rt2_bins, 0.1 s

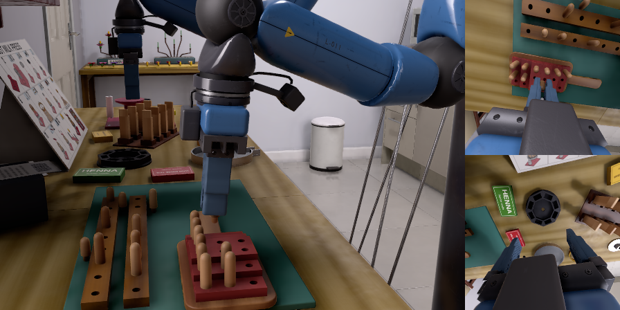R 582 -261 166, 0 0 -100, 0 -100 0, 94. L 486 298 103, 9 -1 -100, -2 -100 1, 11. Base. Camera 569 869 316, -18 -95 -26, -98 18 0

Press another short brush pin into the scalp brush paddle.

0 128 128 128 128 128 128 0 127 132 128 128 128 128 255 128 128 128
